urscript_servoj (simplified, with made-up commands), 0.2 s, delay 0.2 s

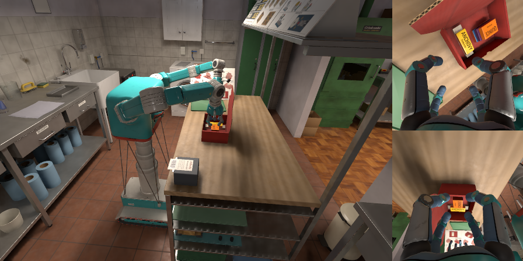R joints 118 67 -100 90 131 -72 -95, 506 -212 205, 6 32 -95, -71 68 18, 43, tips 0 -28 124, 29 0 123, 0 29 124, -29 0 123. L joints 89 56 -54 85 -70 94 -22, 509 179 202, -1 -36 -93, 27 -90 35, 74, tips 0 43 123, 44 0 123, 0 -44 123, -44 0 123. Torso joints 374. Base. Camera 479 -1111 688, -7 85 -52, 100 10 3
right: servoj([2.0511, 1.1645, -1.7474, 1.5718, 2.2796, -1.2610, -1.6549])
right: rq_move(167)
right: set_thumb([0.000, -0.028, 0.124])
right: set_index([0.029, 0.000, 0.123])
right: set_middle([0.000, 0.029, 0.124])
right: set_ring([-0.029, 0.000, 0.123])
left: servoj([1.5533, 0.9772, -0.9491, 1.4749, -1.2169, 1.6410, -0.3824])
left: rq_move(106)
left: set_thumb([0.000, 0.043, 0.123])
left: set_index([0.044, 0.000, 0.123])
left: set_middle([0.000, -0.044, 0.123])
left: set_ring([-0.044, 0.000, 0.123])
set_torso([0.374])
set_base([0.000, 0.000, 0.0000])

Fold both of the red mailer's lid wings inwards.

right: servoj([2.0050, 1.0460, -1.6891, 1.2653, 2.4209, -1.3527, -1.7964])
right: set_middle([0.000, 0.029, 0.123])
left: servoj([1.5755, 0.9620, -0.9456, 1.2804, -1.1766, 1.6386, -0.2505])
left: set_index([0.043, 0.000, 0.123])
left: set_middle([0.000, -0.043, 0.123])
set_torso([0.373])
set_base([0.000, 0.000, -0.0001])
